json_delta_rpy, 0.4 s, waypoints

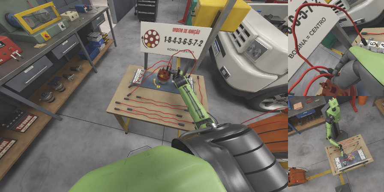R 622 -416 167, 90 25 -36, 15 -95 -27, 0, tips 14 38 123, 18 57 124, 6 44 65, -10 41 57. Base. Head -18 56. Camera 113 -21 699, 53 -17 -83, -31 -95 0

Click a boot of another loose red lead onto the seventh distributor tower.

{"arm": {"position": {"x": -1.4, "y": 2.8, "z": -26.3}, "rotation": {"roll": 0.3, "pitch": 1.8, "yaw": 0.5}, "thumb": {"thumb_x": 7.3, "thumb_y": 42.1, "thumb_z": -26.9}, "index": {"index_x": 6.9, "index_y": -40.1, "index_z": -26.0}, "middle": {"middle_x": 0.0, "middle_y": 1.0, "middle_z": -2.9}, "ring": {"ring_x": 0.0, "ring_y": 1.7, "ring_z": -1.5}}}
